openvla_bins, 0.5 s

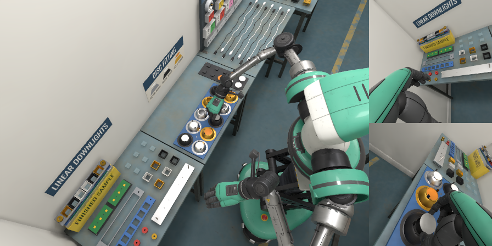R 179 -35 1455, 7 49 87, -58 73 -37, 23, tips 15 21 124, 15 73 125, 7 43 71, -10 41 64, -21 39 58. L 143 257 917, 7 49 87, 100 -2 -7, 96, tips 15 12 123, 21 -106 124, 4 -106 125, -13 -107 122, -28 -104 102. Base. Camera 1318, -7 -49 -87

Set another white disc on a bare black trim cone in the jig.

129 130 134 126 126 129 57 128 126 128 128 130 128 128 128 128 128 128 128 128 128 128 128 128 128 128 128 128 255 128 128 128 128 128 128 128 128 128 128 128 128 128 128 128 128 128 128
